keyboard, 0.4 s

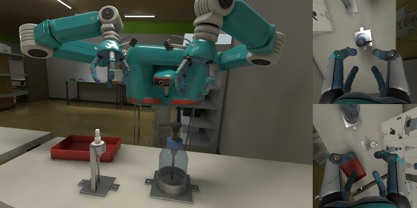R -143 22 477, 9 92 -37, -94 -5 -34, 61, tips 0 -37 123, 37 0 123, 0 37 123, -37 0 123. L 93 37 390, -16 99 0, -45 -7 89, 52, tips 0 32 123, 32 0 123, 0 -32 123, -32 0 123. Base. Camera 309, 1 19 98, 100 -5 0

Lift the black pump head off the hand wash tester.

L> a26 f38 s16 i1 q9 l8
